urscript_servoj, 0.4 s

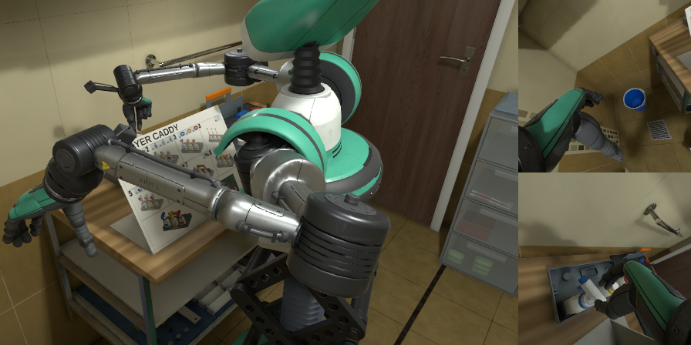R joints 91 26 -88 76 53 -105 110, 596 -183 204, -1 -1 -100, 42 -91 0, 27, tips 15 26 125, 24 67 125, 7 68 126, -10 41 57, -22 41 51. L joints 75 132 -56 132 109 -59 6, 301 438 335, -1 0 -100, -100 0 1, 96, tips 15 12 123, 21 -106 124, 4 -106 125, -12 -107 122, -28 -104 102. Torso joints 295. Base. Camera -162 834 797, 27 -81 -52, -94 -34 4
servoj([1.5931, 0.4613, -1.5425, 1.3279, 0.9282, -1.8331, 1.9252]) # right
rq_move(185) # right
set_thumb([0.015, 0.026, 0.125]) # right
set_index([0.024, 0.067, 0.125]) # right
set_middle([0.007, 0.068, 0.126]) # right
set_ring([-0.010, 0.041, 0.057]) # right
set_little([-0.022, 0.041, 0.051]) # right
servoj([1.3051, 2.2987, -0.9763, 2.3053, 1.8996, -1.0245, 0.1039]) # left
rq_move(0) # left
set_thumb([0.015, 0.012, 0.123]) # left
set_index([0.021, -0.106, 0.124]) # left
set_middle([0.004, -0.106, 0.125]) # left
set_ring([-0.012, -0.107, 0.122]) # left
set_little([-0.028, -0.104, 0.102]) # left
set_torso([0.295])
set_base([0.000, 0.000, 0.0000])

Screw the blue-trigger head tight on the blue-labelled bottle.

servoj([1.5792, 0.7679, -1.5436, 1.6438, 0.9284, -1.3173, 1.2305]) # right
rq_move(168) # right
set_thumb([0.016, 0.023, 0.125]) # right
set_index([0.024, 0.071, 0.126]) # right
set_middle([0.007, 0.071, 0.125]) # right
set_ring([-0.010, 0.040, 0.063]) # right
set_little([-0.021, 0.039, 0.058]) # right
servoj([1.3020, 2.2984, -0.9852, 2.3076, 1.8933, -1.0168, 0.1042]) # left
set_torso([0.297])
set_base([0.000, 0.000, -0.0001])
